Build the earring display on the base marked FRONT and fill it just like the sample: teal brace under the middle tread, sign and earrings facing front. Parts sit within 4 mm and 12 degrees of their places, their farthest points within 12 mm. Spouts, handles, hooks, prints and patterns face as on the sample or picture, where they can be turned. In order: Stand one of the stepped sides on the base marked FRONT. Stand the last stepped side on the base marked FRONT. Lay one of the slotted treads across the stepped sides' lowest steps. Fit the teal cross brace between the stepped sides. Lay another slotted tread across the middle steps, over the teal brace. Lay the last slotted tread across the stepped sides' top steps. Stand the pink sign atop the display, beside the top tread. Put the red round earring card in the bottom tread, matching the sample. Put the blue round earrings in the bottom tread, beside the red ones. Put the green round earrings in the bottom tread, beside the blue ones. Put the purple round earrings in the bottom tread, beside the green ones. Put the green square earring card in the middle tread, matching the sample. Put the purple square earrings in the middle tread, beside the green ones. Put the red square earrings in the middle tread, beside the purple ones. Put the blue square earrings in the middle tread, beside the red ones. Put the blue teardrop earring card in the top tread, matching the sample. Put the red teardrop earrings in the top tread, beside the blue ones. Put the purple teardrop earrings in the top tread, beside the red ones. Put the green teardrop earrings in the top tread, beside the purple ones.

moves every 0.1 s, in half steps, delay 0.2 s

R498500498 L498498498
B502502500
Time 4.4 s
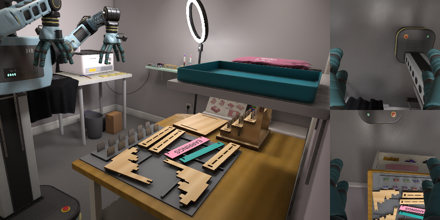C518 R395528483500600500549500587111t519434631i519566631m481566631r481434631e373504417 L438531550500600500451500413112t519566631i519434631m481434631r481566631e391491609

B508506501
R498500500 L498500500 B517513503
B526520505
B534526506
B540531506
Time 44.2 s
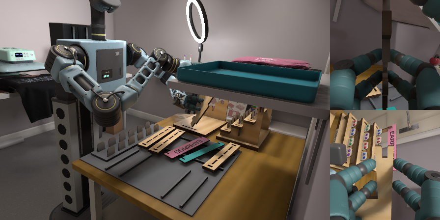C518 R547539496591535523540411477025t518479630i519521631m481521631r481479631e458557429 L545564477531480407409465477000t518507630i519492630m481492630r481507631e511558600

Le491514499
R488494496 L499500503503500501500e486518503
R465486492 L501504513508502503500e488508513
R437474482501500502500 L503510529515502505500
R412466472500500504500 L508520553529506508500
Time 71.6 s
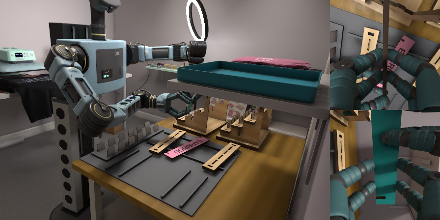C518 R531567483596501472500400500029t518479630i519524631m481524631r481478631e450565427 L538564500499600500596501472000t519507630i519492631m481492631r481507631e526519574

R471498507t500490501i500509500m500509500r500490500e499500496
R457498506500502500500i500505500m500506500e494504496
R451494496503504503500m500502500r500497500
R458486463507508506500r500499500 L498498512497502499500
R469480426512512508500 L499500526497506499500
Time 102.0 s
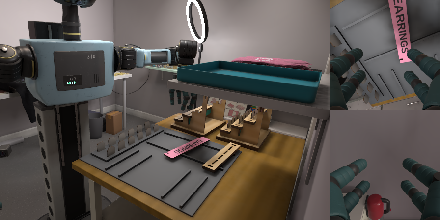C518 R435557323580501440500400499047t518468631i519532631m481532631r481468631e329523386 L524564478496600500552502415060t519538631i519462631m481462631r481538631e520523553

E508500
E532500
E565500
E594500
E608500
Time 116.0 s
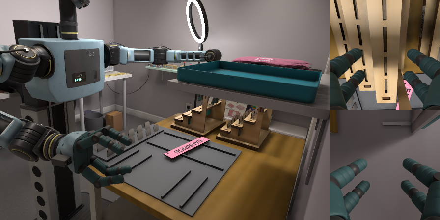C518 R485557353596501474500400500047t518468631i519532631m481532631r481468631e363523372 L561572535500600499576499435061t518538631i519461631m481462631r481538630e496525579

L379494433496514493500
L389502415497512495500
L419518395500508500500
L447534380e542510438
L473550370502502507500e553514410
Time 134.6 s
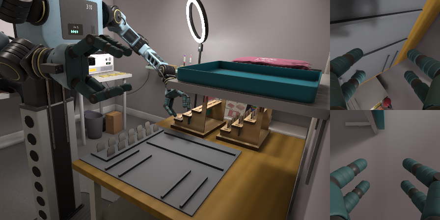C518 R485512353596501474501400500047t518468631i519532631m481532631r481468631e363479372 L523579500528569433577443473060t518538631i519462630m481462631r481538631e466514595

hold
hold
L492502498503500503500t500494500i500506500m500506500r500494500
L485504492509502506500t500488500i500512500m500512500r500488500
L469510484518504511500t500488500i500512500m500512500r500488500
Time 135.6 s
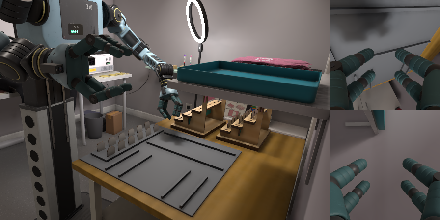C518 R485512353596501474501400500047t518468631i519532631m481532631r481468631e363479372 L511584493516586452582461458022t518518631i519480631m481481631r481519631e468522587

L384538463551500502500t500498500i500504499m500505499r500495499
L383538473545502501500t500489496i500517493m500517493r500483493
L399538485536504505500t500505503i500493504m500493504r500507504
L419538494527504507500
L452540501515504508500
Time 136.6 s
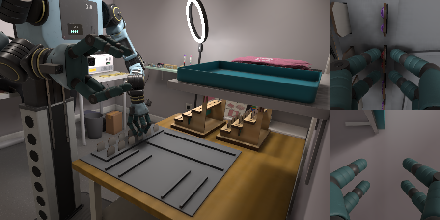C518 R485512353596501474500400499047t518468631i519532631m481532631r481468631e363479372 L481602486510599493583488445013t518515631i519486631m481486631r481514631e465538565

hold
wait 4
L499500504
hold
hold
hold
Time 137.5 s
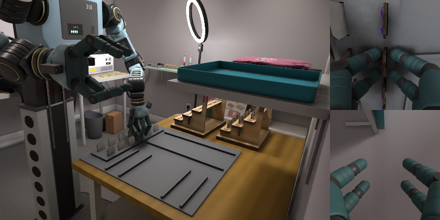C518 R485512353596501474500400499047t518468631i519532631m481532631r481468631e363479372 L481603486510599493583488445013t518515631i519486631m481486631r481514631e464538565

Lt501495500i500505500m500505500r500495500
hold
Lt500495500i500505500
Lt500495500i500505500m500505500r500495500
Lt500495500i500505500m500505500r500495500
Lt500499500i500502500m500500501r500495500
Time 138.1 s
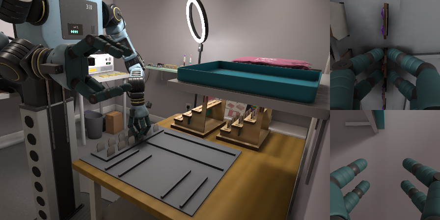C518 R485512353596501474500400499047t518468631i519532631m481532631r481468631e363479372 L481603486510599493583488445002t519509631i519491631m481491631r481509631e464538565

Lt500496498i500506497m500506497r500495497
Lt500492496i500512494m500512494r500490495
Lt500489495i500517491m500517491r500485492
Lt500490495r500485492
L500492502
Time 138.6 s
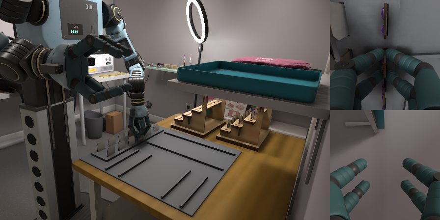C518 R485512353596501474500400499047t518468631i519532631m481532631r481468631e363479372 L481603487510599493583488445000t519507631i519493631m481492631r481507631e464538565

L497480503i500515492
L506466508r500486493
L521454514500502498500
L550450525
L582448537500504498500
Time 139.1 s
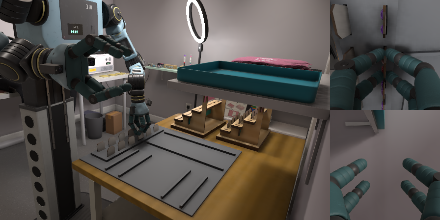C518 R485512353596501474500400499047t518468631i519532631m481532631r481468631e363479372 L482598487510599493583488445000t519507631i519493631m481493631r481507631e466537567

L608448547500504498500
L624448558502506499500
L623450568502506499500
L618450579500506500500
L609452593500504500500
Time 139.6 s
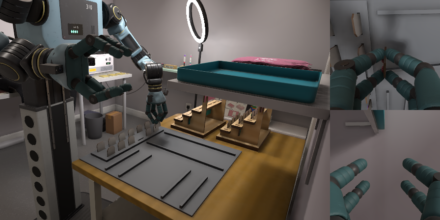C518 R485512353597501474500400499047t518468631i519532631m481532631r481468631e363479372 L505587498511599494580488442000t519507631i519493631m481493631r481507631e474529573

L600452603500504500500
L592460611500504500500
L588468619498504500500
L587480623496504499500
L587490625
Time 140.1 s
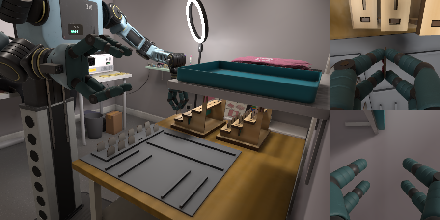C518 R485512353597501474500400500047t518468631i519532631m481532631r481468631e363479372 L528577520510599493578488439000t519507631i519493631m481493631r481507631e477515586

L582498627497502497500
L577504630497500495500
L568510632496500493500
L562516633496498491500
L550528622496498491500
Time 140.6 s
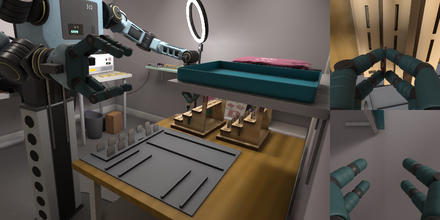C518 R485512353597501474500400500047t518468631i519532631m481532631r481468631e363479372 L546577548511599489577484438000t519507631i519493631m481493631r481507631e476507593

L536544597498498491500
L522552567500498494500
L510548535
L503536513501498496500
hold
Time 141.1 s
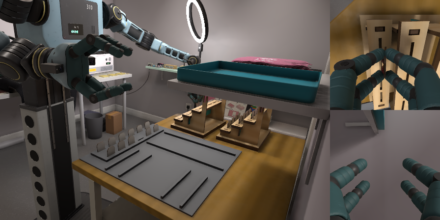C518 R485512353597501474501400500047t518468631i519532631m481532631r481468631e363479372 L555586568516598487577479440000t519507631i519493631m481493631r481507631e475508593

L496508499
L496502499500500500500
hold
hold
L498498500
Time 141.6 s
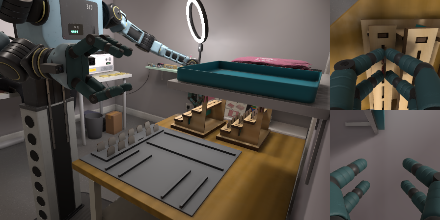C518 R485512353596501474500400500047t518468631i519532631m481532631r481468631e363479372 L555588569517598487577478440000t519507631i519493631m481493631r481507631e475509593

hold
hold
L496496499
hold
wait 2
L498500500
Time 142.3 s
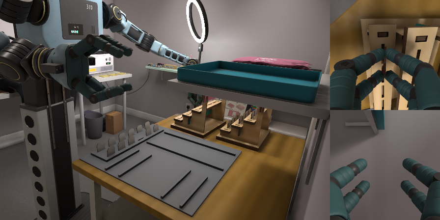C518 R485512353596501474500400500047t518468631i519532631m481532631r481468631e363479372 L554588568517598487577479440000t519507631i519493631m481493631r481507631e475508593

L496502501
L496504501
L495506503
L495508503
L495510503
L496510501
L498510500502500500500
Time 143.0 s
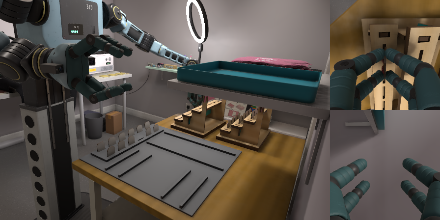C518 R485512353596501474500400500047t518468631i519532631m481532631r481468631e363479372 L554590569517598487577478440000t519507631i519493631m481493631r481507631e475509593

L500508498503500503500
L503506497505500503500
L503506497505500505500
hold
L499502498
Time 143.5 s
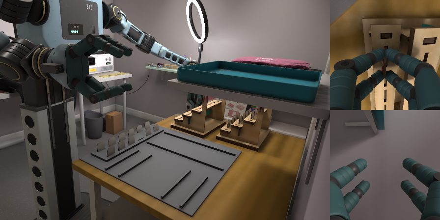C518 R485512353596501474500400500047t518468631i519532631m481532631r481468631e363479372 L554592568515598489577481440000t519507631i519493631m481493631r481507631e476511590

hold
hold
hold
hold
hold
L500500500
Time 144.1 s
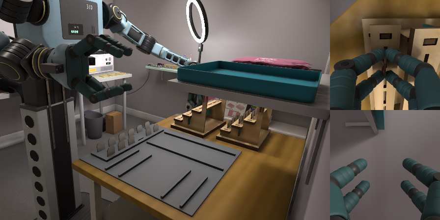C518 R485512353596501474500400500047t518468631i519532631m481532631r481468631e363479372 L554592568514598490578483439000t519507631i519493631m481493631r481507631e477511590

hold
hold
L498500501
hold
hold
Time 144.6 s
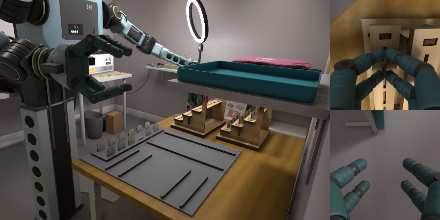C518 R485512353596501474500400500047t518468631i519532631m481532631r481468631e363479372 L554592568514599490578483439000t519507631i519493631m481493631r481507631e477511589

L498498500t500495498i500509496m500510496r500491496
Lt500499499i500502499m500502499r500499499
Lt500502500i500498500m500498500r500502500
L498496501t500503500i500496500m500496500r500503500
L496486501t500506500i500494500m500494500r500505500
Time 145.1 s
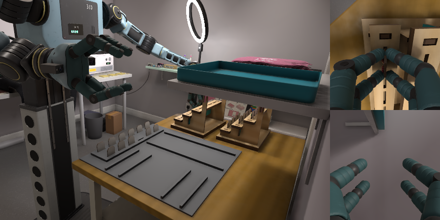C518 R485512353596501474500400500047t518468631i519532631m481532631r481468631e363479372 L554592568514598490578483439000t519509631i519492631m481492631r481509631e477511590

L494472500i500494500m500494500r500505500
L485464492503496503500i500496500m500496500
L475460475508494508500m500499500
L454464443513492516500e500498500
L437468412516490518500
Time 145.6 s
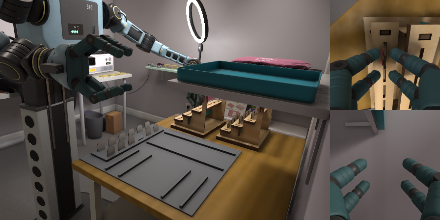C518 R485512353596501474500400500047t518468631i519532631m481532631r481468631e363479372 L552587566513599492579485441013t519514631i519486631m481485631r481514631e476508592

L422472390517488521500
L414476380519486521500
L409478376520488519500
L405480377521488515500
L400482380520490511500
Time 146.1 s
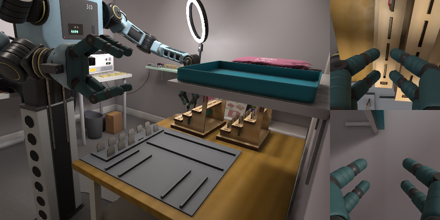C518 R485512353596501474500400500047t518468631i519532631m481532631r481468631e363479372 L536581544499600506585505447013t519514631i519485631m481486631r481514631e478512588

L395488383519492507500
L390496386517494498500
L385506389515496491500
L382518394513500483500e513530441
L380528402508502477500e523514442
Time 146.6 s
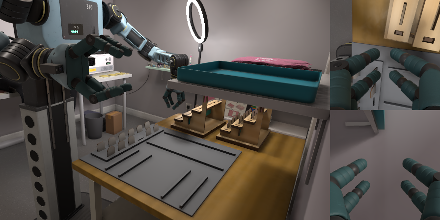C518 R485512353596501474500400500047t518468631i519532631m481532631r481468631e363479372 L513579519496598521588513454013t519514631i519485631m481486631r481514631e480522576

L377538414502504474500e529502443
L373546423494508474500e527502441
L371550437482510481500e512506460
L376550453469514492500e490514489
L394546472460514504500e477512527
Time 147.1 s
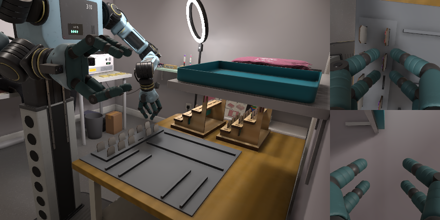C518 R485513352596501474500400499047t518468631i519532631m481532631r481468631e363479372 L486588499516596521587496450013t519514631i519485631m481486631r481514631e485524563

L417542488459514515500
L451544498468510515500
L477546501479508511500
L496546499488504505500
L502538499
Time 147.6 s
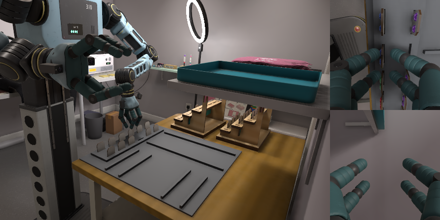C518 R485512353597500474500400500047t518468631i519532631m481532631r481468631e363479372 L470598494512599495583488445013t519514631i519485631m481486631r481514631e480526569

L502524500498500501500
hold
hold
hold
L500500502
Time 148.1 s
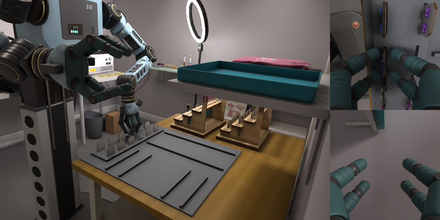C518 R485512353596501474500400499047t518468631i519532631m481532631r481468631e363479372 L470603494510599493582488445013t519514631i519485631m481486631r481514631e479527569

hold
hold
hold
L501500504
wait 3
Lt500495500i500504500m500505500r500495500
hold
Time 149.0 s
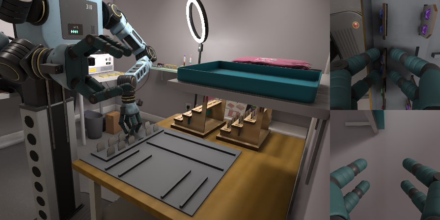C518 R485512353596501474500400499047t518468631i519532631m481532631r481468631e363479372 L470603494510599493582488445013t519514631i519485631m481486631r481514631e479526570

Lt500495500i500504500m500505500
Lt500495500i500505500m500505500r500495500
Lt500495500m500505500r500495500
Lt499500500i500505500m500500499r500495500
Lt500498499i500502499m500504498r500497499
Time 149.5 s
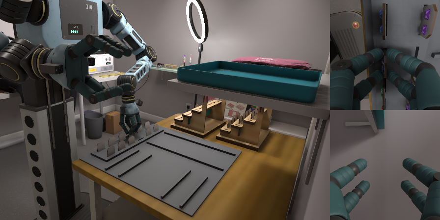C518 R485512353596501474500400499047t518468631i519532631m481532631r481468631e363479372 L470603494510599493582488445001t519508631i519491631m481491632r481509631e479526570

Lt500494497i500508496m500510495r500492496
Lt500490495i500513493m500516493r500487493
Lt500489495i500515492m500518492r500485492
L498496501m500517492
L497486503m500516492
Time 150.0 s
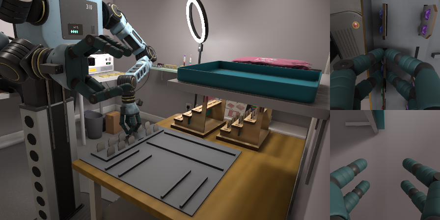C518 R485512353596501474500400499047t518468631i519532631m481532631r481468631e363479372 L470603494510599493582488445000t519507630i519492630m481492631r481507631e479526570

L497470503
L500448508
L504430516
L524432529500502500500t500492496i500513494m500514493r500487493
L547444543t500491496i500514493m500516492r500485492
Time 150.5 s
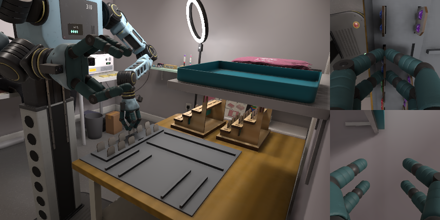C518 R485512353596501474500400499047t518468631i519532631m481532631r481468631e363479372 L470595495510599493582487445000t519506630i519493630m481492631r481507631e481524572

L580468559500504500500
L603488573
L621498586500504500500t500492497i500512495m500513494r500488494
L623496592
L622490596500502500500
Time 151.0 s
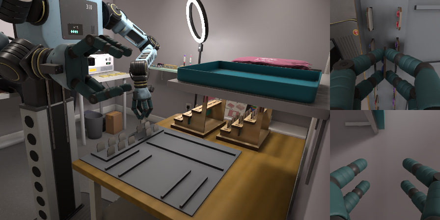C518 R485512353597501474500400500047t518468631i519532631m481532631r481468631e363479372 L488588508510599492581488443000t519507631i519493630m481492631r481507631e482511585

L619488600500502498500t500492496i500512494
L619488600499502498500
L619492602499502496500
L617494601497502495500
L617496603498502493500
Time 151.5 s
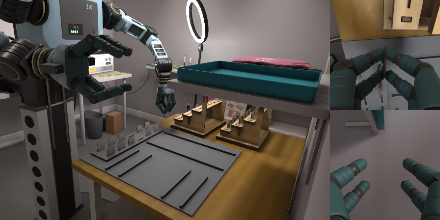C518 R485512353597501474500400500047t518468631i519532631m481532631r481468631e363479372 L515586529510599491580487441000t519507630i519492631m481492631r481507631e478498595

L612494604496502493500t500491496i500514493m500515493r500486492
L608492603496502491500m500516492r500485492
L592494593496502491500
L576502577498502491500
L549514551500502494500
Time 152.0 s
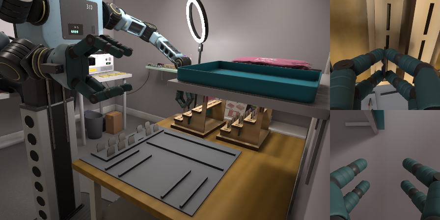C518 R485512353597501474500400500047t518468631i519532631m481532631r481468631e363479372 L540585552514598488578481441000t519507630i519493631m481492631r481507631e477494597

L526522527499502496500e511508488
L508520510
hold
hold
L498498500500500498500
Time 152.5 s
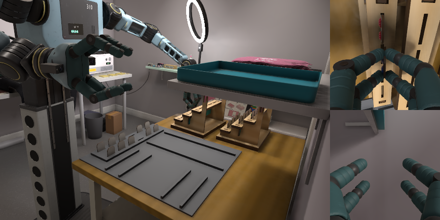C518 R485512353596501474501400500047t518468631i519532631m481532631r481468631e363478372 L547589559517598487577479440000t519507630i519493631m481492631r481507631e479496595

hold
hold
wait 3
L496498499
hold
hold
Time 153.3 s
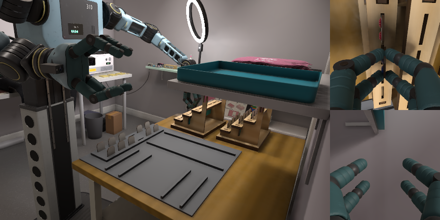C518 R485512353596501474500400500047t518468631i519532631m481532631r481468631e363478372 L547589558517598487577478440000t519507630i519493631m481492631r481507631e479495596

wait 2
L498502501
L497504503
L495506505
L495506505500502500500
L495508503
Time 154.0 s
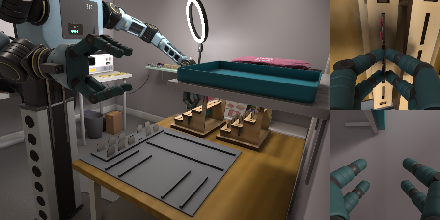C518 R485512353596501474500400500047t518468631i519532631m481532631r481468631e363478372 L547589559517598487577478440000t519507630i519493631m481492631r481507631e479496596

L498510501
L499510498501500502500
L500508498503500505500
L501508496505500505500
L501508496505500505500
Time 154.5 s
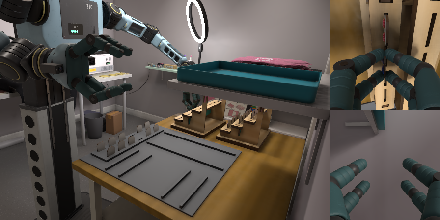C518 R485512353596501474500400500047t518468631i519532631m481532631r481468631e363478372 L546591559516598487577480439000t519507630i519493631m481492631r481507631e479497595

Li500515492
hold
Lt500492497i500513494m500514494r500487494
Lt500494497i500510495m500511495r500490495
hold
Lt500494498i500509496m500509496r500491496
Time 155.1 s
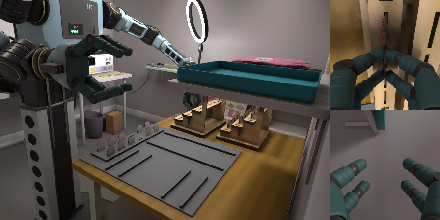C518 R485512353596501474500400500047t518468631i519532631m481532631r481468631e363478372 L547592558514599490577483439000t519507631i519493630m481492631r481507631e480498593

Lt500498499i500504498m500504498r500496498
L500498500t500501500i500499500m500499500r500501500
Lt500503500i500497500m500497500r500503500
L498496501t500504500i500496500m500496500r500504500
L497488503t500506500i500494500m500494500r500506500
L495476503i500496500m500496500
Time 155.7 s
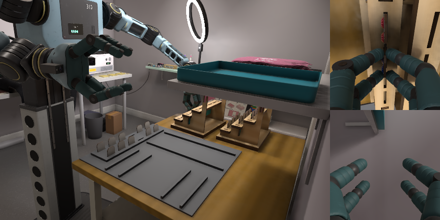C518 R485512353596501474500400500047t518468631i519532631m481532631r481468631e363478372 L547592558514599490577483439003t519509631i519490631m481490631r481509631e481498593

L487468495502500500500r500503500
L475464484503498503500
L454472460505498505500
L432482434504498507500
L415492411506496508500
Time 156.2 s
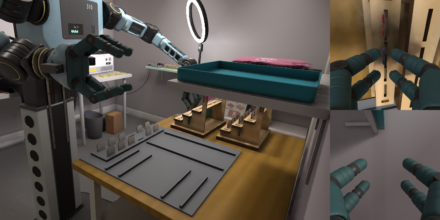C518 R485512353596501474500400500047t518468631i519532631m481532631r481468631e363478372 L544587557513599491578484439013t519515631i519486631m481486631r481514631e479495596

L404500396506496508500
L398506388506496508500
L396510388506498508500
L398512388504498507500
L398514388
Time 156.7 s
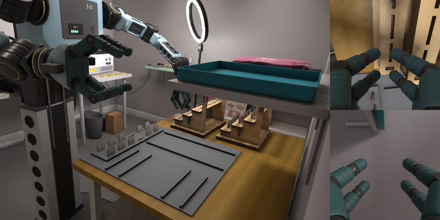C518 R485512353596501474500400500047t518468631i519532631m481532631r481468631e363478372 L525586536508600496580491441013t519515631i519486631m481486631r481514631e480498593

L397514390501498504500e526548447
L396514390e526552438
L395512392500498502500e524556430
L395510393
L392508395498498500500
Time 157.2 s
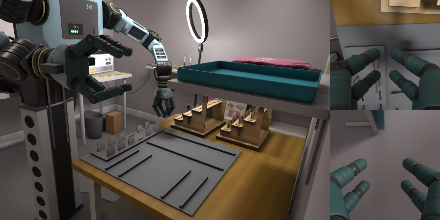C518 R485512353596501474501400500047t518468631i519532631m481532631r481468631e363479372 L502589511505600499581495441013t519515631i519486631m481486631r481514631e486510581

L390508396
L389506398499498498500
L389506400497498497500
L386504402497498497500
L386506402495498497500
